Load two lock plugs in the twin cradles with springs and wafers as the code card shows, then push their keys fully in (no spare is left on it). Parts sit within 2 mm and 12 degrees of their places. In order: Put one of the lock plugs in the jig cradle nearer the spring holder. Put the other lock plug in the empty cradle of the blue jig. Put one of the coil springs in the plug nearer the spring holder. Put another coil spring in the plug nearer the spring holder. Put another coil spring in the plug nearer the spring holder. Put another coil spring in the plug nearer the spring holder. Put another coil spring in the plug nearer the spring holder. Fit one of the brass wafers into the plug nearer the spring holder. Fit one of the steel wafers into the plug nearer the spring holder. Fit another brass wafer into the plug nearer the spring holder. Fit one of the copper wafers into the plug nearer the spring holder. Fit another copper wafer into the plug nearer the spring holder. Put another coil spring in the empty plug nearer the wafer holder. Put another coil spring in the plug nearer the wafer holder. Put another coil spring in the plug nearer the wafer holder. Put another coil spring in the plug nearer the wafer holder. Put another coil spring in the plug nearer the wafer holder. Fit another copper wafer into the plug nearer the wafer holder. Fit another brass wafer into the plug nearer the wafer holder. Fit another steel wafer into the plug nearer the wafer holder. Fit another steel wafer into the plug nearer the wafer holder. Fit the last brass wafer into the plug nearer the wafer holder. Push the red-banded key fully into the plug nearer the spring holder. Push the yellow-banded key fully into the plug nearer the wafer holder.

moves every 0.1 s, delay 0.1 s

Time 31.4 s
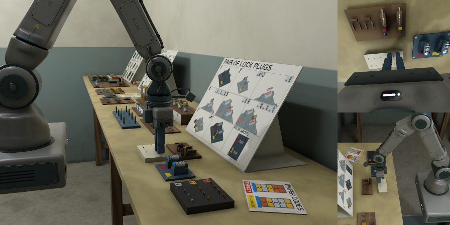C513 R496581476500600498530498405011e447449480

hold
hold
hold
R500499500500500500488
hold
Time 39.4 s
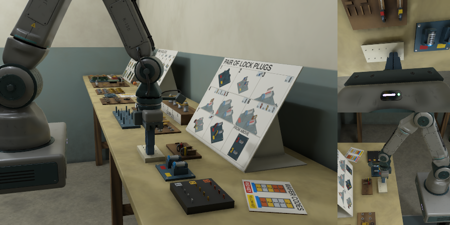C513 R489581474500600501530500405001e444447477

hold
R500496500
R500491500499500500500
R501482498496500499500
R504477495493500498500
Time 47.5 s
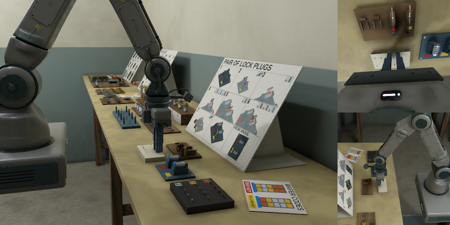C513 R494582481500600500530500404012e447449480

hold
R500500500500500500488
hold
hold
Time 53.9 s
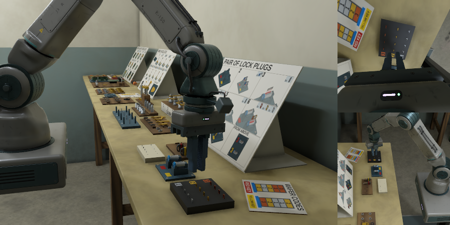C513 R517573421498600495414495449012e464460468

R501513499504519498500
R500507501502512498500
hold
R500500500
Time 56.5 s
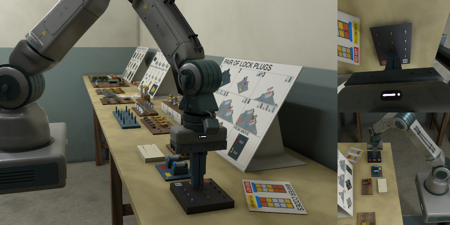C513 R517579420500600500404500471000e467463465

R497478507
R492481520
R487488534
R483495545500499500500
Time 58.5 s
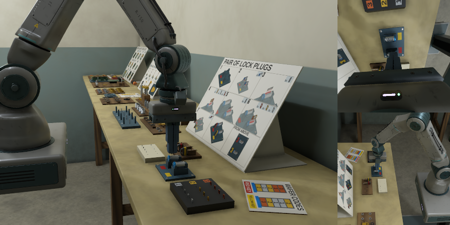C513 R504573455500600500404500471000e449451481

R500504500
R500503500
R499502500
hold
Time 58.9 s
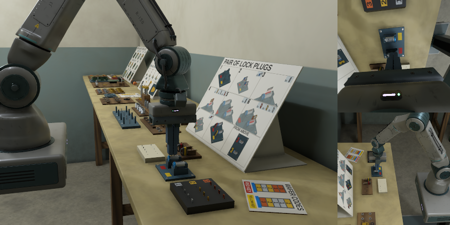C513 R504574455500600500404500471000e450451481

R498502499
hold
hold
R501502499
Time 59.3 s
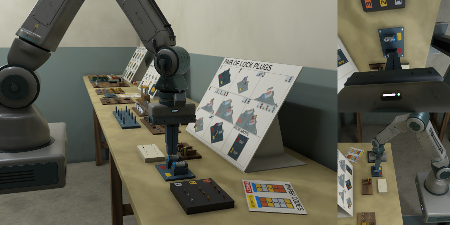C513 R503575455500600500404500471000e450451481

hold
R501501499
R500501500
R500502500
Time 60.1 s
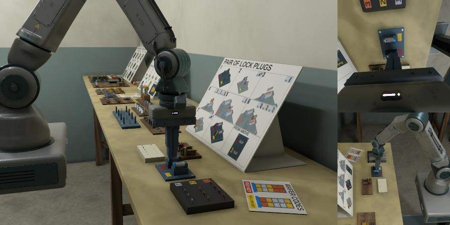C513 R504576455500600500404500471000e451452481

hold
hold
hold
hold
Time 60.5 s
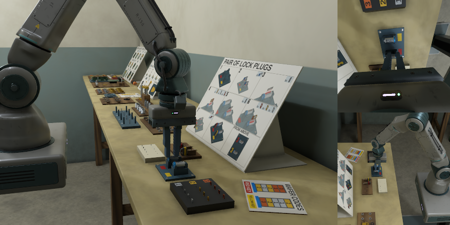C513 R504576455500600500404500471012e451452481

hold
R500496500
R500492498
R502489491
R503490481
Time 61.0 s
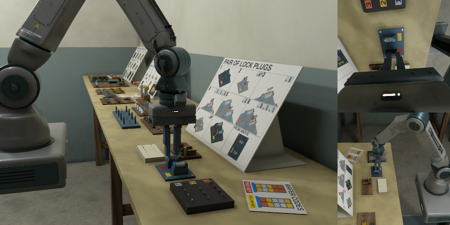C513 R504574454500600500404500471012e450451481

R505494469
R506497459
R507500453
R508500450
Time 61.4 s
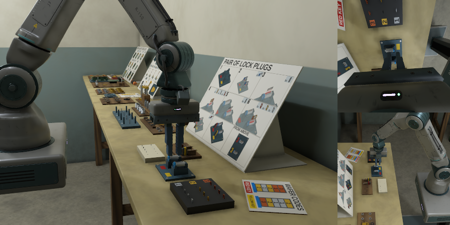C513 R505572443500600500404500471012e452451476

R507501452
R507501456
R505507465
R504513474
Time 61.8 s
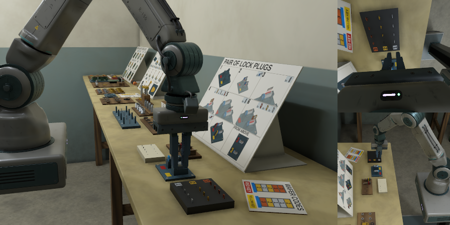C513 R508572424499600500404500471012e458455468

R502518486
R501518495
R500514500
R500509501
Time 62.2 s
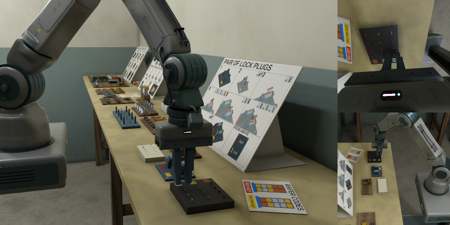C513 R509579417499600500404500471012e464460462

R500504500500500499500
hold
hold
hold
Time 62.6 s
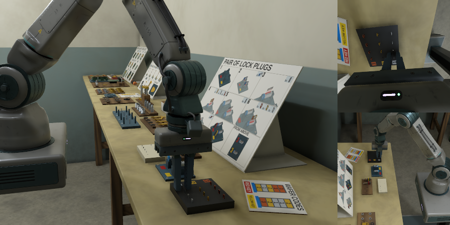C513 R509580417500600500404500471012e464461462

hold
R500500500500500500488
hold
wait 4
R500496500
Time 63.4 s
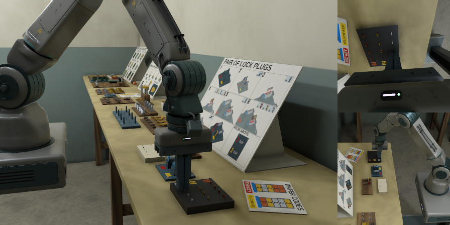C513 R509580417500600500404500471000e464461462

R500491501
R500483503e493493508
R499479507
R497482520
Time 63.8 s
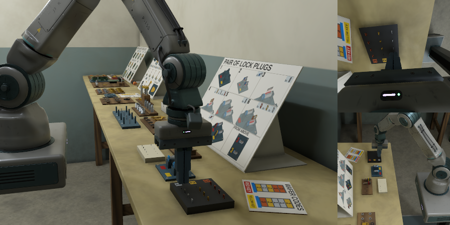C513 R509576418500600500404500471000e463459463

R495488534
R495494545
R494498549
R494500548
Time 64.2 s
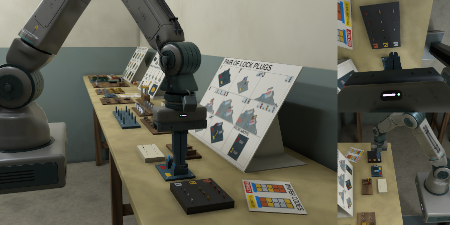C513 R507571432501600500404501471000e456454471

R494500543
R495500537
R496501532
R497502525
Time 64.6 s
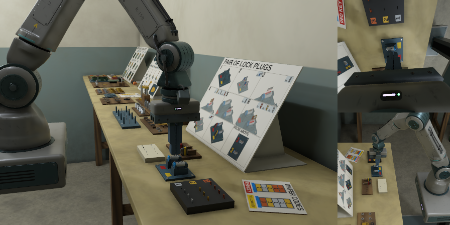C513 R505572448501600500404501471000e451451479

R498504519
R499506510
R500507504
R500506500
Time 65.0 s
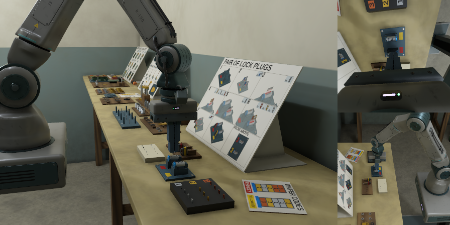C513 R505573455501600500404501471000e450451482

hold
R500501500
R499501499
hold
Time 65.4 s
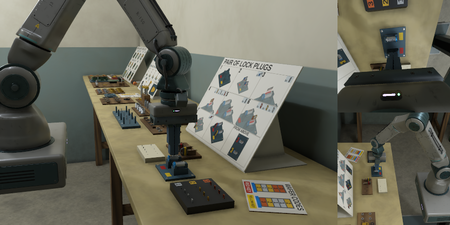C513 R505575455501600500404501471000e451451482

R499500499
R500500500
R500501500
R501502499
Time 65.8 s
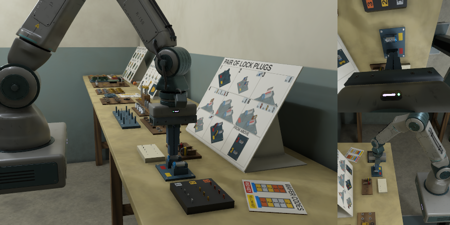C513 R505575455501600500404501471000e451451482

R501502499
hold
R500501500
hold
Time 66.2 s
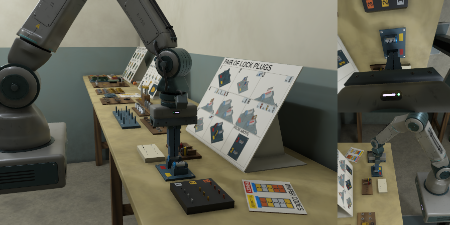C513 R505575455501600500404501471000e451452482

R500501500
hold
hold
hold
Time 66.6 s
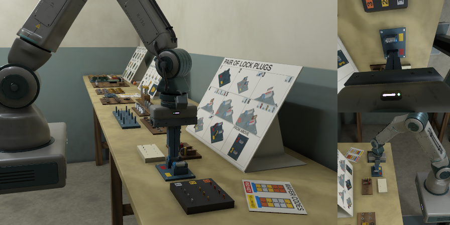C513 R505576455501600500404501471000e452452482

R500500500500500500512
hold
hold
hold
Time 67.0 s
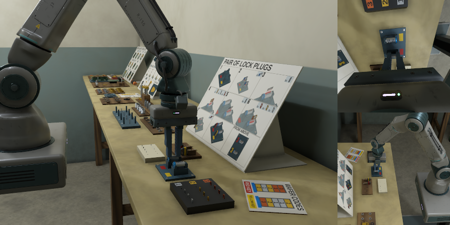C513 R505576455501600500404501471012e452452482

hold
hold
R500496500
R500491498
R503489490
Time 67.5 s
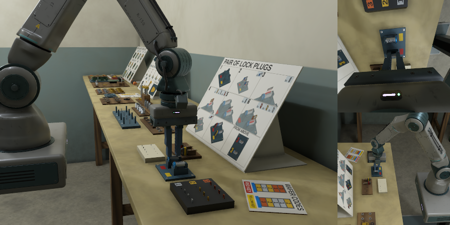C513 R505575455500600500404501471012e451452482

R507490479
R513494466
R516498457
R518500451
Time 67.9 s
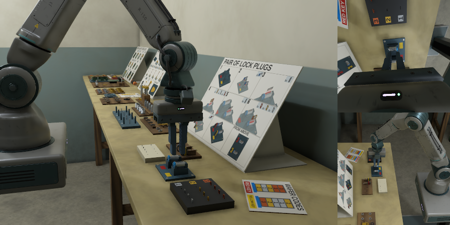C513 R509571442500600500404501471012e454453477

R518500449
R518500450
R517501454
R514506462
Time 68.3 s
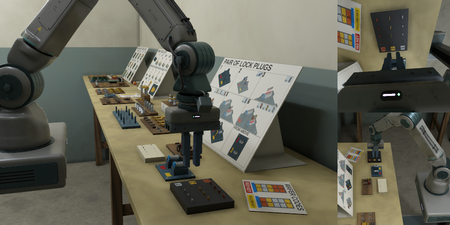C513 R515571425500600500404500471012e461457469

R510512471
R506517483
R502519493
R501515499
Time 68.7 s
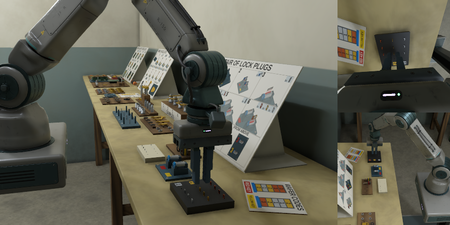C513 R519577414500600500404500471012e467463462

R500510500
R500505500
hold
hold
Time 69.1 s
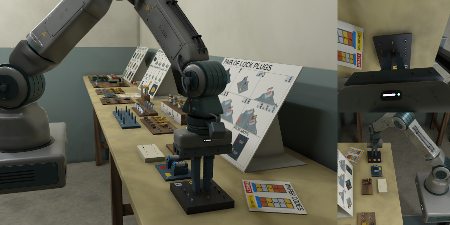C513 R519580414500600500404500471012e469466461

hold
hold
R500499500500500500488
hold
R500500500
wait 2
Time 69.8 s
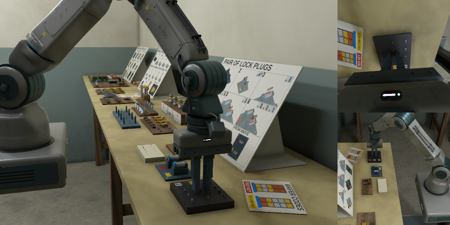C513 R519580414500600500404500471012e469466461

hold
hold
hold
R500496500
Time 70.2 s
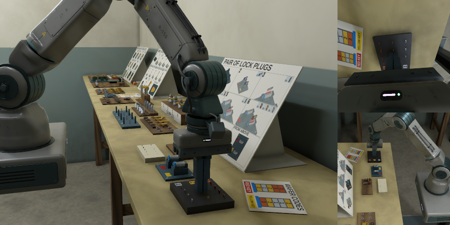C513 R519580414500600500404500471000e469466461

R500490500
R499482503
R497477509
R492481524
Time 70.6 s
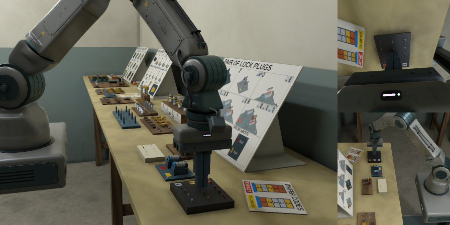C513 R519577415500600500404500471000e468464462

R488489538
R484497548e482485528
R483499551
R483500550
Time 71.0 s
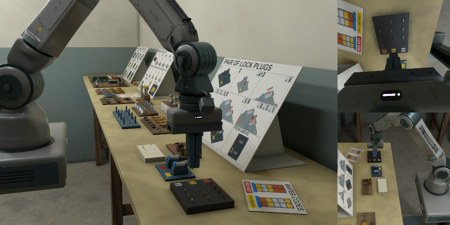C513 R515571428501600500404501471000e460457470

R485499546
R487500540
R489501534
R491502527
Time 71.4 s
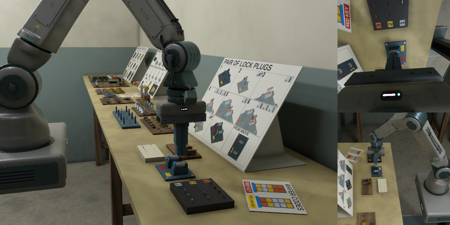C513 R509571447501600500404501471000e453452479

R493504520
R496505512
R498507505
R500506500
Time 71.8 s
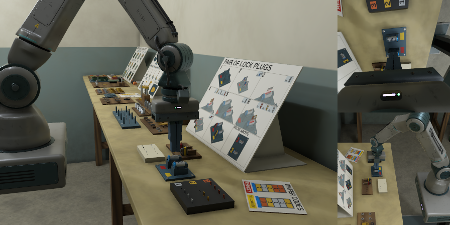C513 R506573456501600500404501471000e450451483

R500504499
hold
R499501500
R499501499
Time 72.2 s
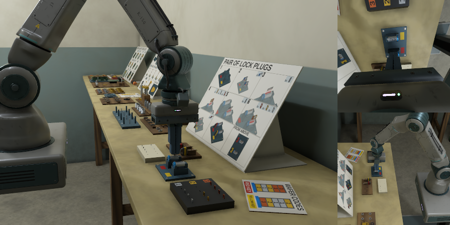C513 R506574456501600500404501471000e451452482

R498501499
R499502499
R501502500
hold
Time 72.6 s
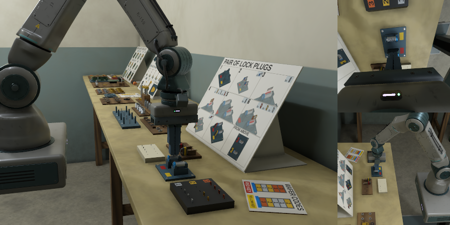C513 R505575455501600500404501471000e451452482

R501501499
R500501499
R500502500
hold
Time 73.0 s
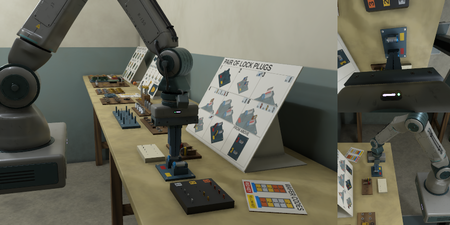C513 R505575455501600500404501471000e452452482

hold
hold
hold
R500500500500500500512
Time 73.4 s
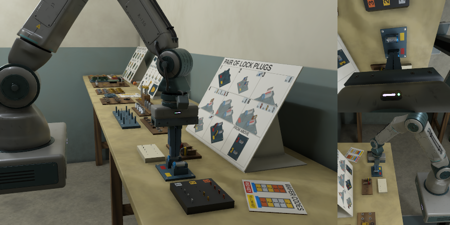C513 R505576455501600500404501471000e452452482

hold
hold
hold
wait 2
R500496500
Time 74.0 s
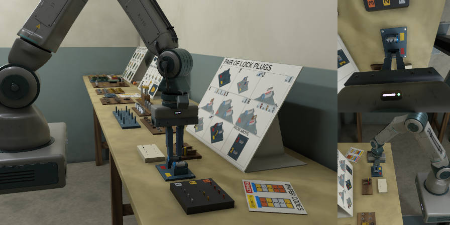C513 R505576455501600500404501471012e452452482

R501492498
R505489492
R510490483
R517494472
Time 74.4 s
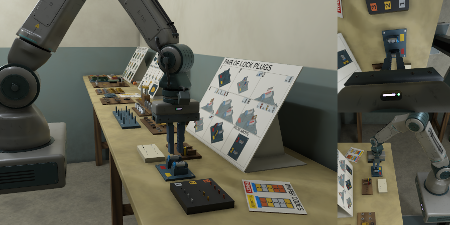C513 R507572452501600500404501471012e451452481

R522498464
R526500459
R527500457
R525500458
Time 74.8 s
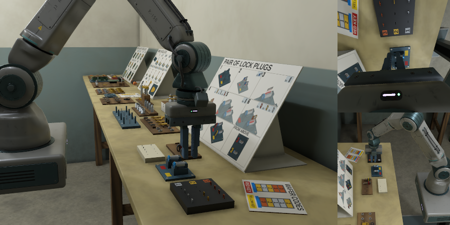C513 R516571439500600500404500471012e458455476

R523501461
R519507469
R514513477
R507518488
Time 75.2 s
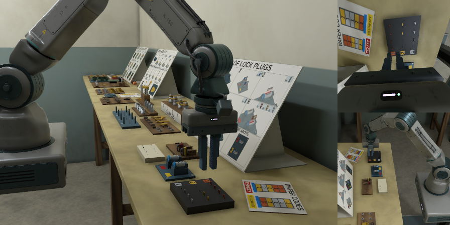C513 R525574423500600500404500471012e468464467

R503518495
R500514500
R500509500
R500504500
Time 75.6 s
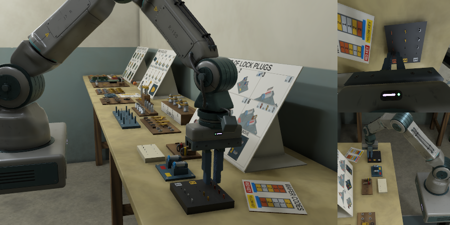C513 R525580422500600500404500471012e471467466

hold
hold
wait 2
R500500500500500500488
hold
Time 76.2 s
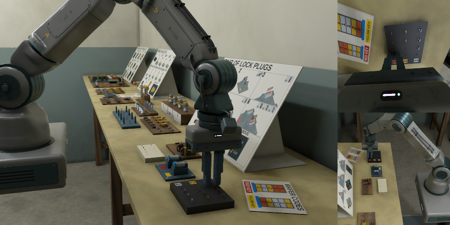C513 R525580422500600500404500471007e471467466

hold
hold
hold
hold
R500496500
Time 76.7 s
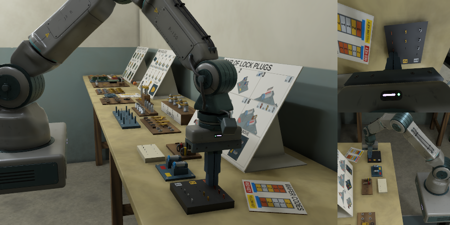C513 R525580422500600500404500471000e471467466

R500491500
R499483502
R496479506
R489481518
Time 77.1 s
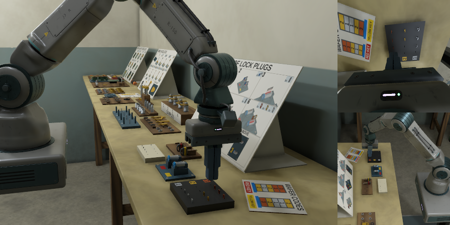C513 R525576423500600500404500471000e470466466

R482488531
R478495540
R476498543
R476500542
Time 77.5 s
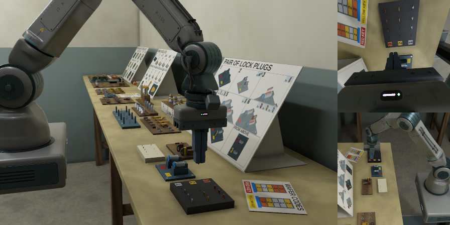C513 R517571437501600500404501471000e460457475

R478500538
R481500533
R484500528
R487502522
